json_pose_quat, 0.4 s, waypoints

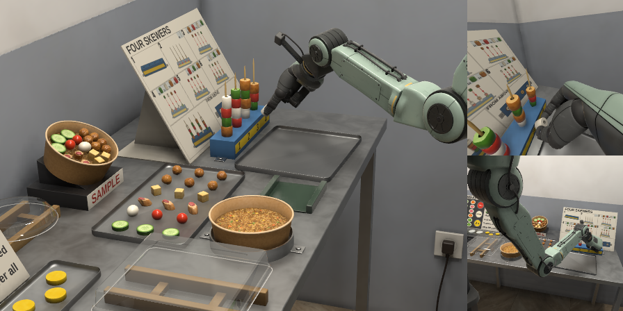R 804 3 76, 46 41 -79, 58 -81 -8, 5, tips 19 39 148, 21 72 150, 8 52 84, -13 48 75. Base. Camera -542 1154 672, 73 -56 -38, -62 -79 -2
{"arm": {"position": [0.804, 0.003, 0.076], "rotation": [0.134, -0.904, -0.280, -0.293], "gripper": 0.005, "thumb": [0.019, 0.039, 0.148], "index": [0.021, 0.072, 0.150], "middle": [0.008, 0.052, 0.084], "ring": [-0.013, 0.048, 0.075]}, "base": [0.000, 0.000, 0.000]}

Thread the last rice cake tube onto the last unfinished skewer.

{"arm": {"position": [0.824, -0.013, 0.128], "rotation": [0.090, -0.903, -0.370, -0.198], "gripper": 0.000, "thumb": [0.020, 0.052, 0.144], "index": [0.023, 0.058, 0.145], "middle": [0.008, 0.053, 0.079], "ring": [-0.013, 0.049, 0.070]}}
